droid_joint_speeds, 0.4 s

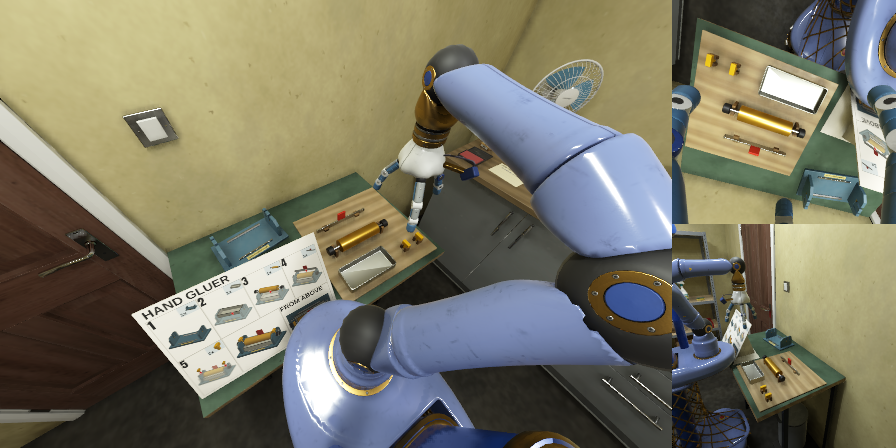R joints -34 -34 -56 108 -28 93 -98, 234 -237 375, -1 0 -100, 17 99 0, 142, tips 0 -82 147, 71 41 147, -71 41 147. Torso joints 580. Base. Camera 4 110 749, 53 -34 -77, -54 -84 0

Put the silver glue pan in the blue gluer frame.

[0.16, 0.20, -0.10, 0.40, 0.11, -0.53, 0.66, 0.00, 0.000, 0.000, 0.000, 0.000, 0.000, 0.000, 0.000, 0.000, 0.000, 0.000, 0.000, 0.000, 0.000]
